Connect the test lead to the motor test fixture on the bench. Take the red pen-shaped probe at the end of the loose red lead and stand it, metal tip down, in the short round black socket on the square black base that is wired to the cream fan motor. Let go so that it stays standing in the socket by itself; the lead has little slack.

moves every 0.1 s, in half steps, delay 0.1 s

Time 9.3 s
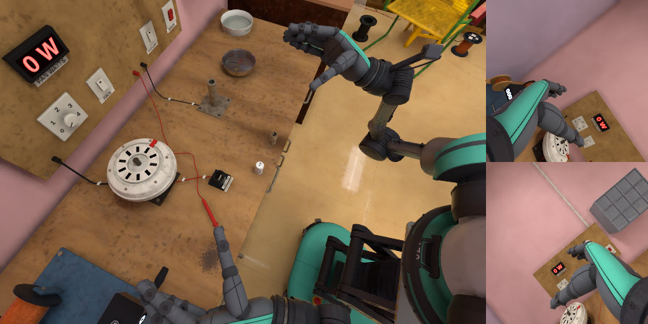C563 R532577344408497462465466587096t515488623i521606624m504606625r487607622l472604602e619665350 L483588255441494580581500559096t515512623i521394624m504394625r487393622l472396602e545664191

hold
Rm500498500
Ri498500500m500481499r500489501l500498501
Ri496500500m500456485r500458494l502476507
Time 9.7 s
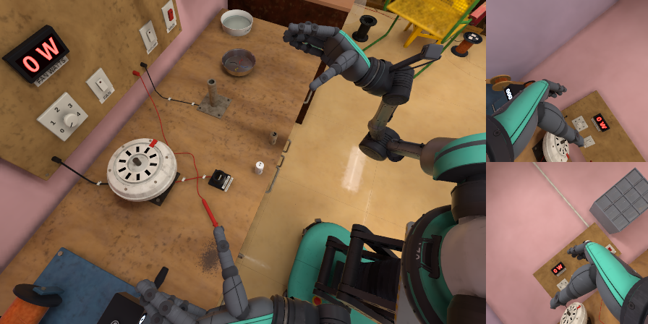C563 R532577344408497462465466587096t515488623i521606624m504605625r487606622l472604602e619665350 L483588255441494580581500559096t515512623i521394624m504394625r487393622l472396602e545664191

Ri495500500m502445462r502437467l506446496
Rm502459456r503450448l507439468
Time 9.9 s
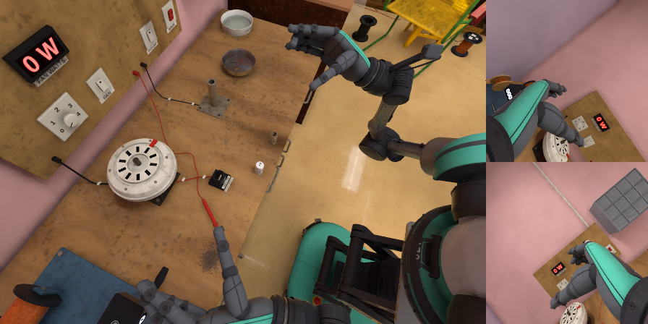C563 R532577344408497462465466587085t515488623i518605624m504572617r487576620l473589608e619665350 L483588255441494580581500559096t515512623i521394624m504394625r487393622l472396602e545664191

Ri498500500m502483469l505462455
Rl501489465
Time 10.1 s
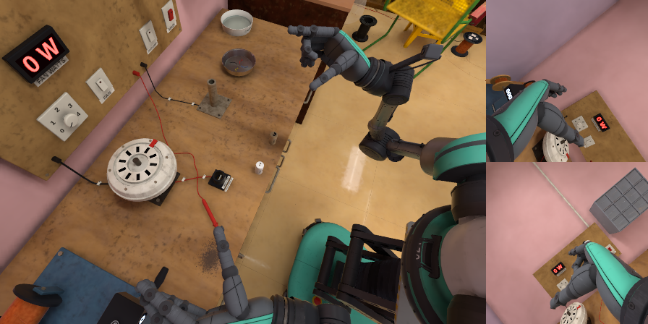C563 R532577344408497462465466587071t515488623i516604624m506545585r490540580l478541586e619665350 L483588255441494580581500559096t515512623i521394624m504394625r487393622l472396602e545664191

Rm500499494l500500486
Ri500499500m500500496r500501495l500501494
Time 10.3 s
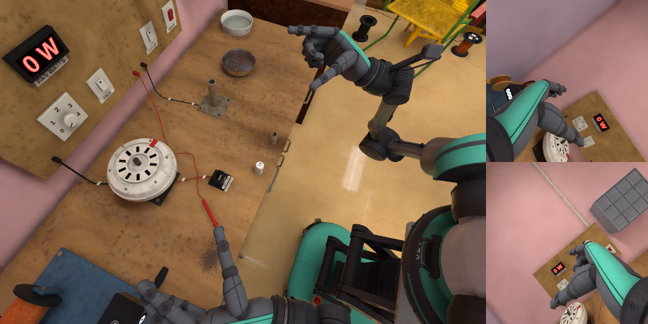C563 R532577344408497462465466587071t515488623i515605624m506544578r490540571l478538564e619665350 L483588255441494580581500559096t515512623i521394624m504394625r487393622l472396602e545664191

R498504499502498499500t500506501i500494501
R495510495505496496500t500511501i500489501r500500497
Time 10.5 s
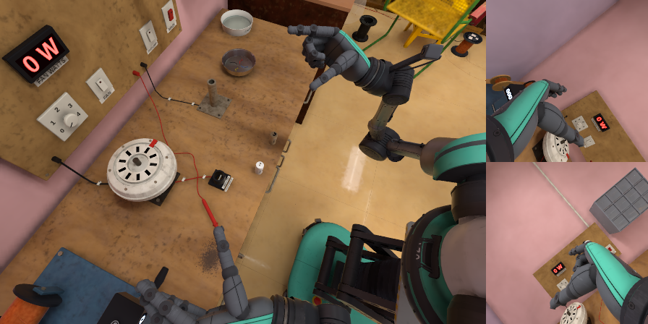C563 R532577344408497462465466587070t515488623i516604624m506544575r490540568l478538561e619665350 L483588255441494580581500559096t515512623i521394624m504394625r487393622l472396602e545664191

R487524489510490493500t500512501i500486501
R477538484516486489500t500513500i500486500
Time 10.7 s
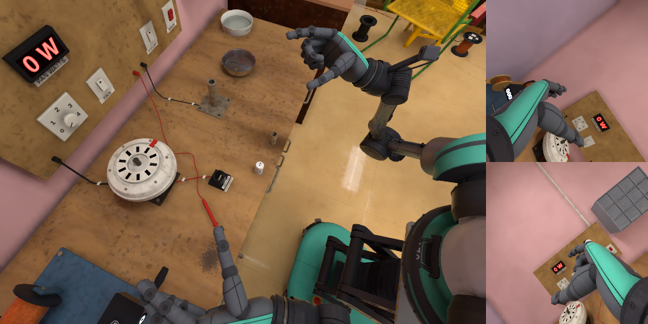C563 R531578343408499460463464586058t515496624i516596625m506544575r490540567l479539560e620665351 L483588255441494580581500559096t515512623i521394624m504394625r487393622l472396602e545664191

R467554478525480485500t500513500i500487500
R459566472532474481500t500513500i500487500
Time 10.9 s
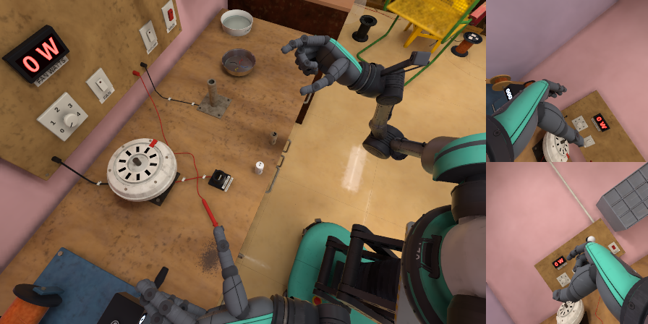C563 R527585340412509453454459579043t515506624i516585625m506544575r490540566l479539560e624664353 L483588255441494580581500559096t515512623i521394624m504394625r487393622l472396602e545664191

R453578465535468478500t500513500i500488500
R448584463537466475500t500511500i500489500
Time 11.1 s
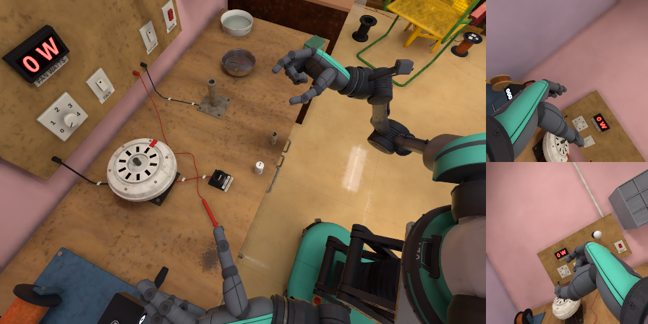C563 R524591337417518448446455571034t515512624i516579625m506544575r490540566l479539560e627663355 L483588255441494580581500559096t515512623i521394624m504394625r487393622l472396602e545664191

R446584463537466475500t500509500i500495500
R446584463539466475500t500503500i500499500
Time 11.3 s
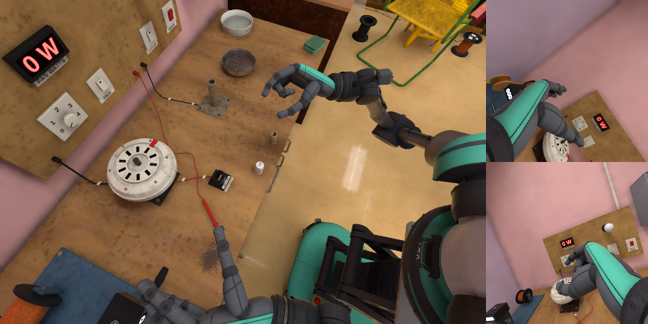C563 R518602332428535440431452555022t515520624i516572625m506544574r490540566l479539560e630656362 L483588255441494580581500559096t515512623i521394624m504394625r487393622l472396602e545664191

R448586461539466475500t501509498i501488497m500500498r500500498l500500499
R448586461539466477500t500501500i499498500m501500500r500500499
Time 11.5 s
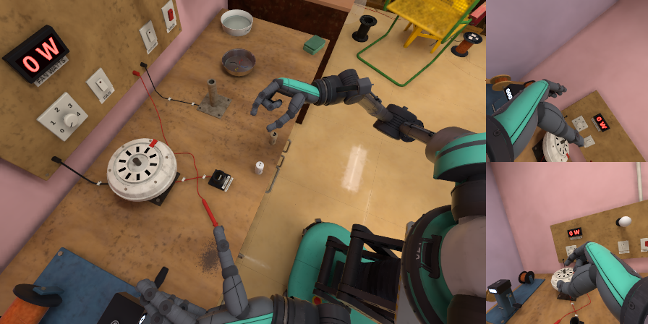C563 R514609329436546438424452543021t515521624i516572625m506544574r490540566l479539560e629653364 L483588255441494580581500559096t515512623i521394624m504394625r487393622l472396602e545664191

R445586459539466477500t500507499i500494499m501500500
R445586457539466475500t501521495i502483495m500500498r500501498l501501498
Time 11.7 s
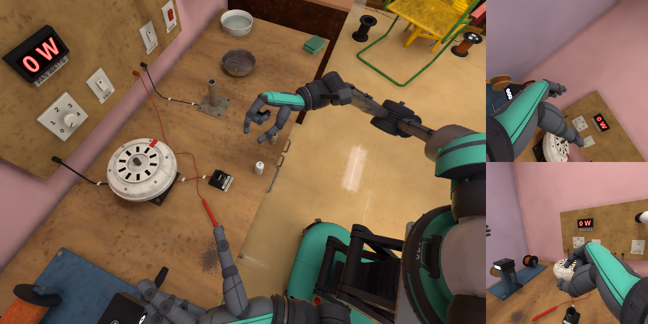C563 R509618325447559438416453527015t516524624i516567625m507544574r490540565l478539559e625650365 L483588255441494580581500559096t515512623i521394624m504394625r487393622l472396602e545664191

R444586455539466475500t500504500i500497500m499500500r500500501l501500500
R444586455539466477500t500493502i499509502l500500501
